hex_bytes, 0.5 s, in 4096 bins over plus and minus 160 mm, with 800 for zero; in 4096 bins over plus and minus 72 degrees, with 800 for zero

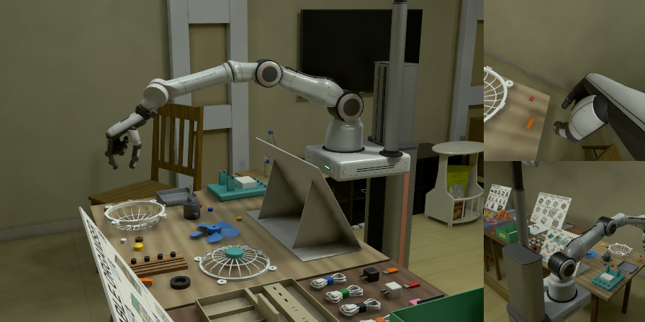R -442 485 1799, -2 100 2, -99 -2 -15, 22, tips 21 36 177, 21 97 178, 9 62 106, -14 57 94, -30 56 84. Base. Camera 631, 0 26 97, 100 1 0

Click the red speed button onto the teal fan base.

9C592B75377164E4D8D72800800800800800800800800800800800800800800800800800800
